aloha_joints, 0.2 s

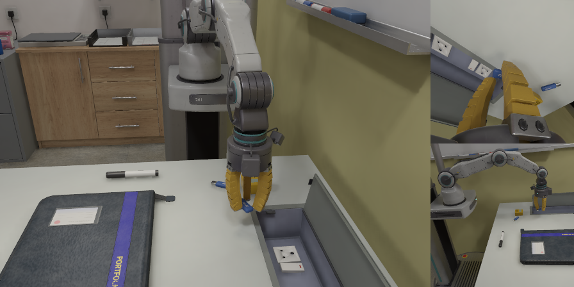R joints -6 70 53 57 43, 625 61 812, 0 0 -100, -61 -80 0, 27. Torso joints 490. Camera 1303 -71 1275, -90 9 -43, 10 100 0
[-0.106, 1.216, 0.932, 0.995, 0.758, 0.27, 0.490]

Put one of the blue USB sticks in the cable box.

[-0.158, 1.209, 0.949, 0.989, 0.460, 0.22, 0.490]
